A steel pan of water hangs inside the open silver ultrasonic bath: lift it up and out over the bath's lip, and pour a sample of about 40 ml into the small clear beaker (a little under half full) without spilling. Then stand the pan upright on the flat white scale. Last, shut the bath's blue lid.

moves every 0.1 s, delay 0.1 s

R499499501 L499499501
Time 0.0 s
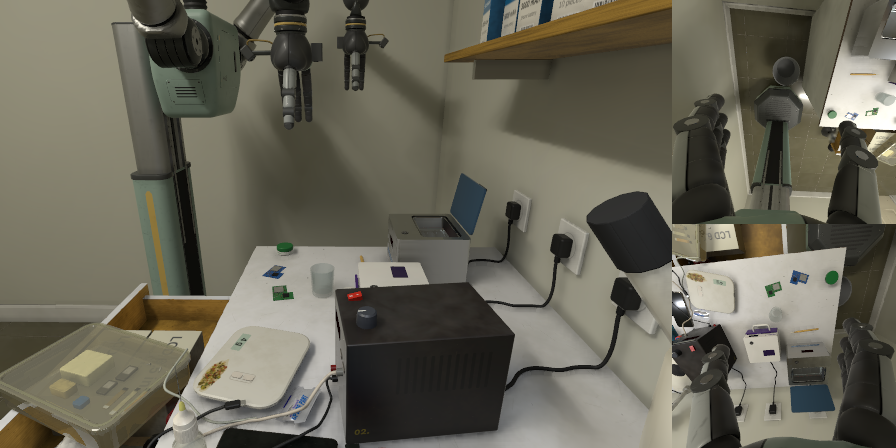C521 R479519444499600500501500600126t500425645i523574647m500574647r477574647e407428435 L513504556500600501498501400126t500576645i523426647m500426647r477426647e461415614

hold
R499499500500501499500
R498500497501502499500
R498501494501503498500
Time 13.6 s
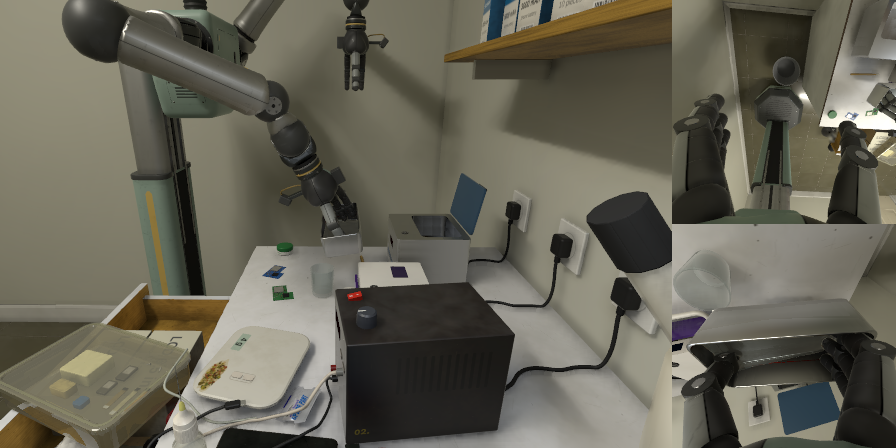C521 R503580453545588518499480598095t500440646i523552647m500552647r477552647e407483418 L513504556500600501498501400126t500576645i523426647m500426647r477426647e461415614

R498500501501500499500
R498500501501500499500
R498500500501500498500
R498501500502500498500
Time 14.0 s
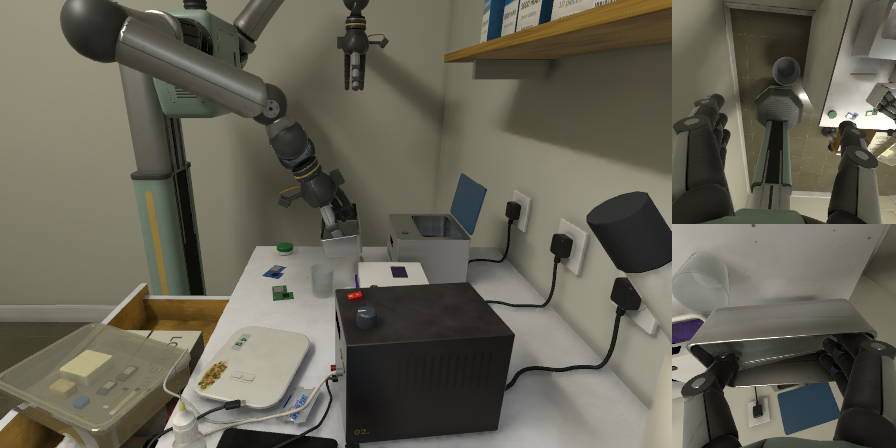C521 R503581453546587519499479598095t500440646i523552647m500552647r477552647e406483418 L513504556500600501498501400126t500576645i523426647m500426647r477426647e461415614

R497501500502500498500
R497500500502500498500
R498499501
R499499501501500499500
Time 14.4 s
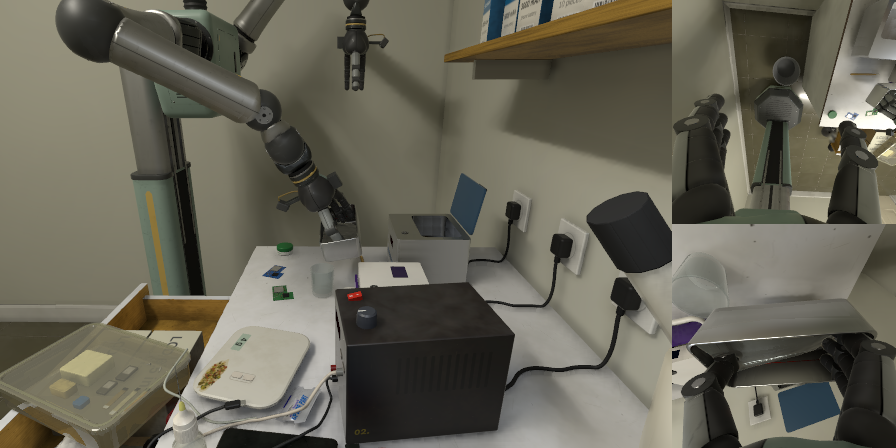C521 R502582453548585522498476597095t500440646i523552647m500552647r477552647e404483418 L513504556500600501498501400126t500576645i523426647m500426647r477426647e461415614

R499498501501500499500
hold
hold
R498497500500500499500
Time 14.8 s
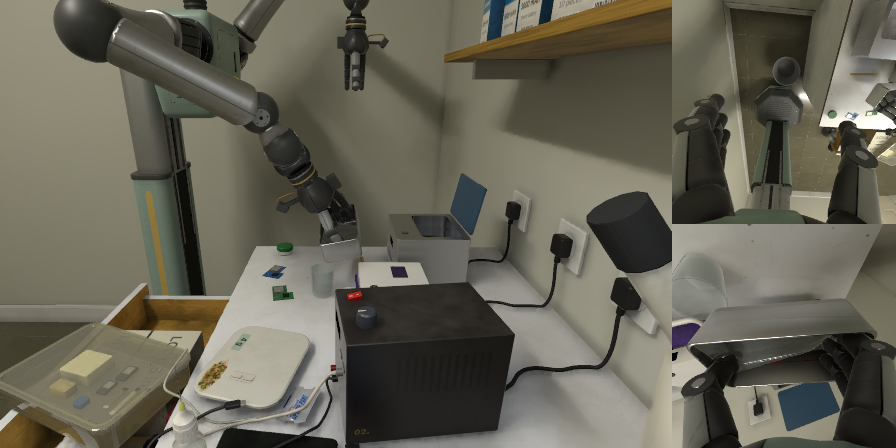C521 R502582453549584523498474597095t500440646i523552647m500552647r477552647e404483418 L513504556500600501498501400126t500576645i523426647m500426647r477426647e461415614

R498497500501500499500
hold
hold
R499498501500500499500
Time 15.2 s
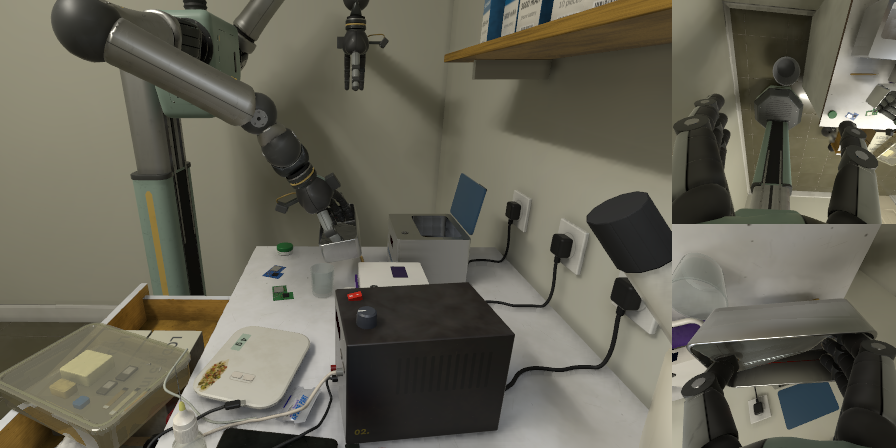C521 R502582452550583524498473596095t500440646i523552647m500552647r477552647e403483418 L513504556500600501498501400126t500576645i523426647m500426647r477426647e461415614

R499497501501500499500
R498497500
hold
R498498501500500499500
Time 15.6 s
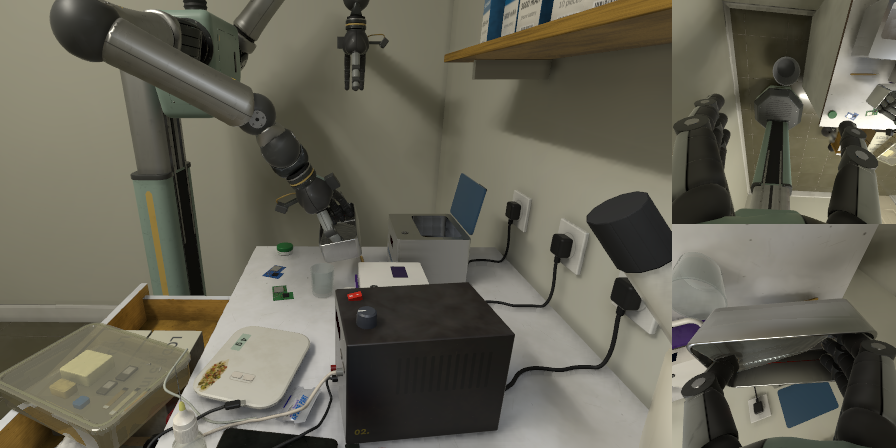C521 R502582452550583525498472596095t500440646i523552647m500552647r477552647e402483418 L513504556500600501498501400126t500576645i523426647m500426647r477426647e461415614

R498498501
R498497501501500499500
hold
R498498500
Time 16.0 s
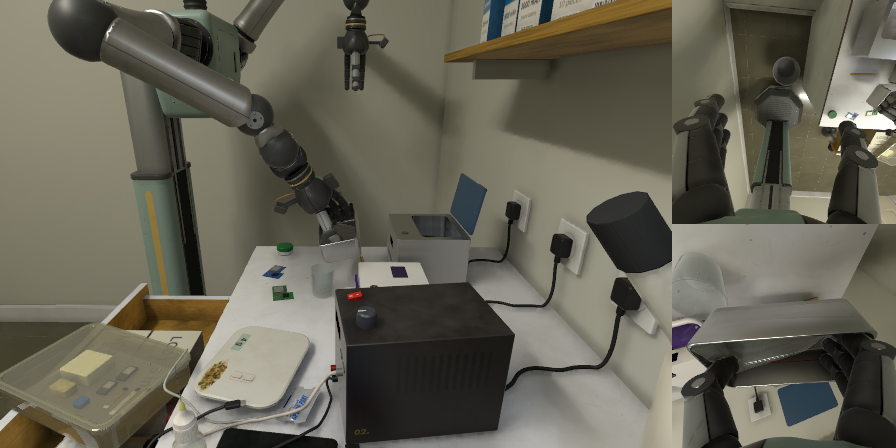C521 R502581452551582526497471596095t500440646i523552647m500552647r477552647e402483418 L513504556500600501498501400126t500576645i523426647m500426647r477426647e461415614

hold
R498497501501500499500
R498497501
hold
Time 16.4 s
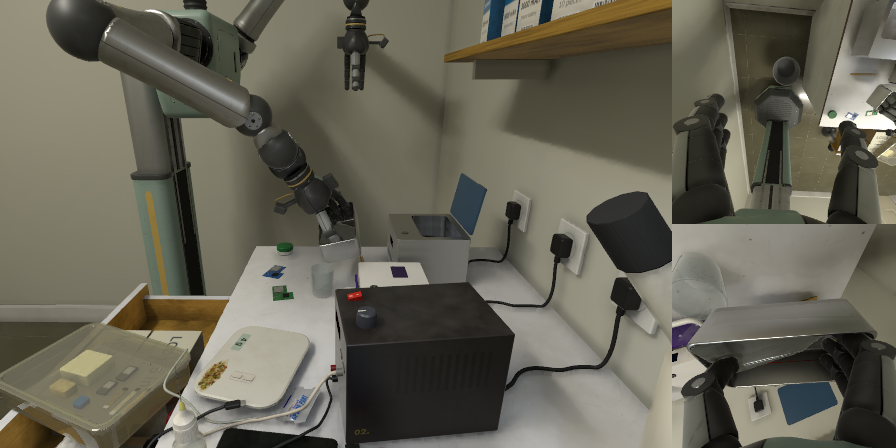C521 R502581452552581527497470595095t500440646i523552647m500552647r477552647e401482418 L513504556500600501498501400126t500576645i523426647m500426647r477426647e461415614

R499497500500500499500
hold
R498498500501500499500
hold
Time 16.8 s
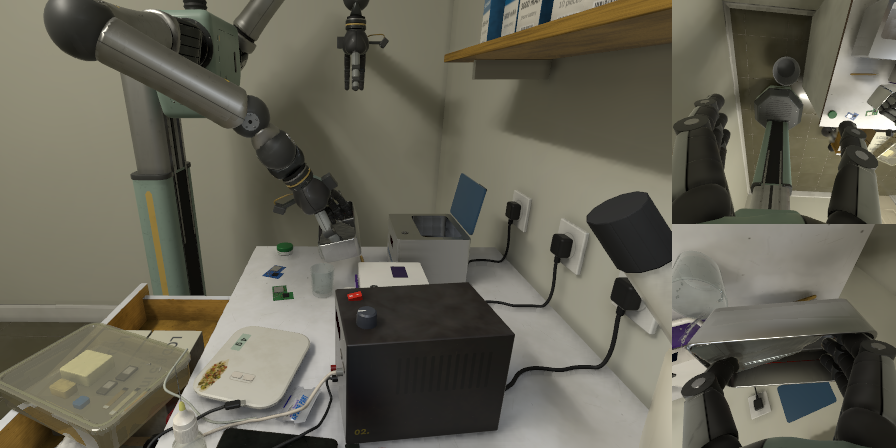C521 R502581452553580527497470595095t500440646i523552647m500552647r477552647e400482418 L513504556500600501498501400126t500576645i523426647m500426647r477426647e461415614

hold
hold
hold
hold
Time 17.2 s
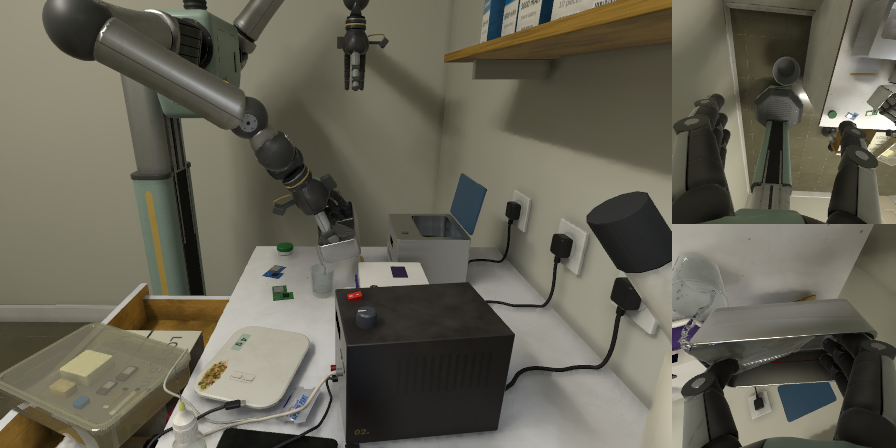C521 R501581452553580528497469595095t500440646i523552647m500552647r477552647e400482418 L513504556500600501498501400126t500576645i523426647m500426647r477426647e461415614

hold
hold
hold
hold
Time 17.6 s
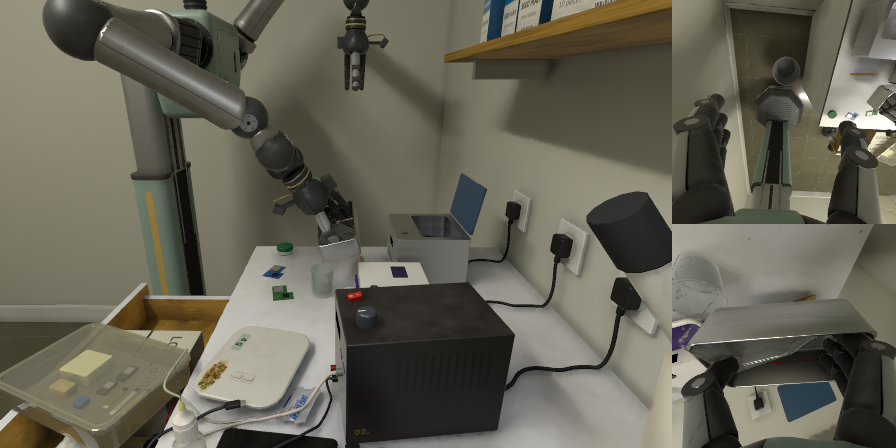C521 R501581452553580528497469595095t500440646i523552647m500552647r477552647e400482418 L513504556500600501498501400126t500576645i523426647m500426647r477426647e461415614

R499497501
hold
hold
hold
